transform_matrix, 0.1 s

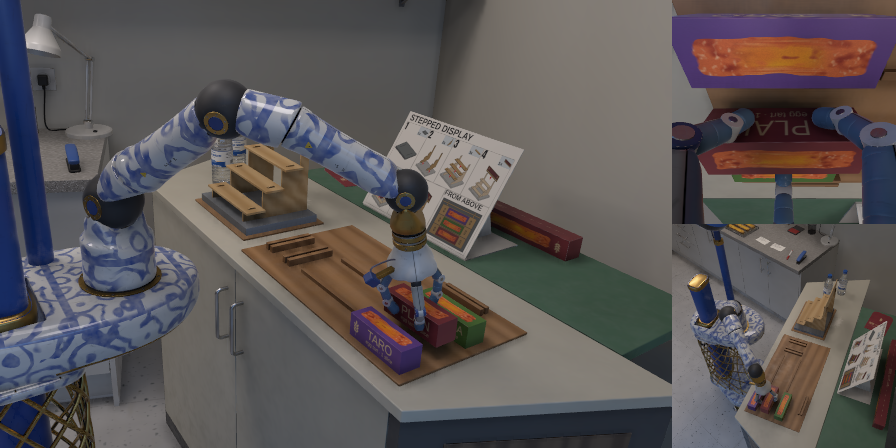R 480 -418 70, 21 0 -98, 49 87 11, 63, tips 0 -39 146, 34 18 146, -35 20 146. Base. Camera -245 -1164 675, 53 75 -39, 83 -56 6
matrix: -0.848 0.486 0.213 0.480 0.497 0.868 0.000 -0.418 -0.185 0.106 -0.977 0.070; gripper: 0.063; thumb: 0.000 -0.039 0.146; index: 0.034 0.018 0.146; middle: -0.035 0.020 0.146
base: 0.000 0.000 0.000

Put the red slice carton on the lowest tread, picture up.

matrix: -0.848 0.486 0.212 0.485 0.497 0.868 0.001 -0.393 -0.184 0.106 -0.977 0.101; gripper: 0.048; thumb: 0.000 -0.036 0.145; index: 0.029 0.020 0.146; middle: -0.023 0.013 0.143
